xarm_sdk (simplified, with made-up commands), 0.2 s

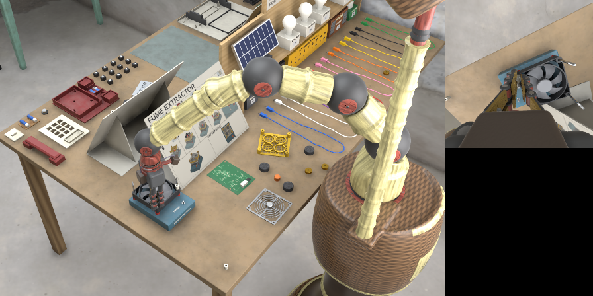R 607 405 894, 0 0 -100, 93 -38 0, 8. Base. Camera -302 1209 2323, 44 -56 -70, -79 -61 0
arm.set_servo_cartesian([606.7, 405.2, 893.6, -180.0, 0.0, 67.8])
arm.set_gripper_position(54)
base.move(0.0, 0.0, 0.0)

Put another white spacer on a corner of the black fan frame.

arm.set_servo_cartesian([606.7, 405.3, 893.1, -179.9, 0.1, 67.8])
arm.set_gripper_position(138)
